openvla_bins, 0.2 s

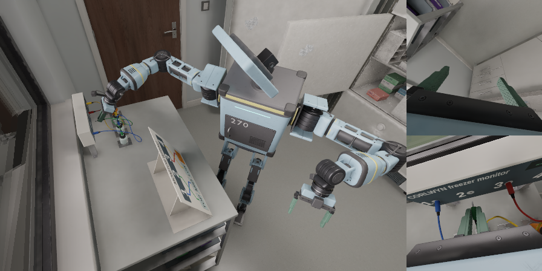R -573 -93 1265, -57 71 40, -41 -67 61, 11. L 397 313 876, -23 89 39, 91 34 -25, 110. Base. Camera 1031, 5 -69 -73

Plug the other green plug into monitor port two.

121 131 128 128 128 126 0 128 128 128 128 128 128 255 128 128 128
